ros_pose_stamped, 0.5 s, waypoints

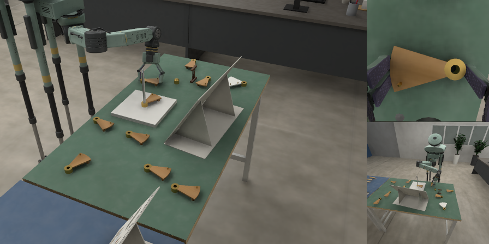R 629 106 15, 14 -35 -93, -93 -37 0, 104. Base. Camera 1643 -1233 947, -42 70 -58, 85 52 1
pose: {position: {x: 0.6285, y: 0.1060, z: 0.0150}, orientation: {x: 0.811, y: -0.552, z: 0.158, w: 0.107}}
gripper: {position: 0.1041}
base: {forward: 0.0000, left: 0.0000, turn_left: 0.000}

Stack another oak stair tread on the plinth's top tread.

pose: {position: {x: 0.6517, y: 0.0582, z: 0.1279}, orientation: {x: 0.935, y: -0.321, z: 0.129, w: 0.075}}
gripper: {position: 0.0929}
